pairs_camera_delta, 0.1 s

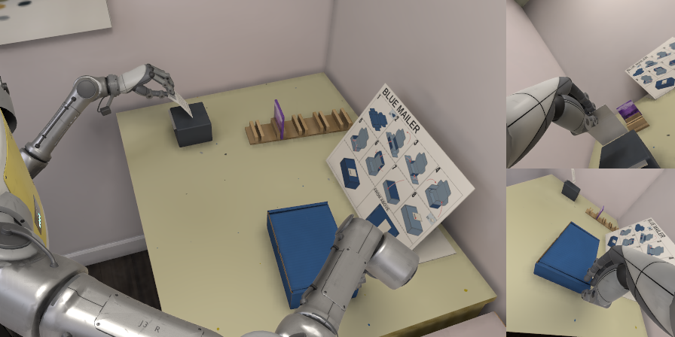R 216 239 1079, 0 73 68, -6 -68 73, 16, tips 16 34 134, 25 67 136, 6 66 136, -11 67 132. L -252 -230 1483, 72 29 63, -62 68 40, 0, tips 18 -44 133, 25 -56 135, 7 -56 134, -11 -51 130. Base. Camera 1074, 1 -71 -71

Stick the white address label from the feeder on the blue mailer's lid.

R: position x=+0 y=+0 z=+0 grip=-1 thumb thumb_x=+0 thumb_y=+1 thumb_z=+0 index index_x=+1 index_y=+0 index_z=+0 ring ring_x=+0 ring_y=+0 ring_z=+0 | L: position x=+25 y=+10 z=-35 rotation rx=-0.1 ry=+0.3 rz=+0.4 thumb thumb_x=-2 thumb_y=-13 thumb_z=-5 index index_x=-2 index_y=+9 index_z=-4 middle middle_x=-2 middle_y=+5 middle_z=-3 ring ring_x=+0 ring_y=+0 ring_z=+0 | base forward=+0 left=+0 turn_left=+0.0
